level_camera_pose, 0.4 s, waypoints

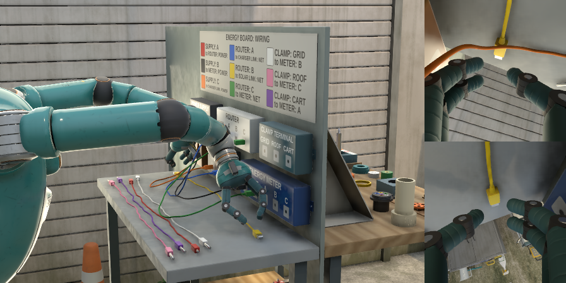R 89 462 1413, 35 74 -58, 94 -27 21, 26, tips 0 -22 146, 12 21 147, -12 21 147. L -117 453 1972, -19 74 65, -81 25 -53, 25, tips 0 22 145, 12 -21 146, -12 -21 147. Base. Camera 510, 0 19 98, 100 1 0
R522615603535574442594473521026t500500500i500500500m500500500 L471613743481574565419525447025t500500500i500500500m500500500 B500500500

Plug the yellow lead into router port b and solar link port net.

R522615603535574442594473521025t500501500 L471615743480575563417521449026
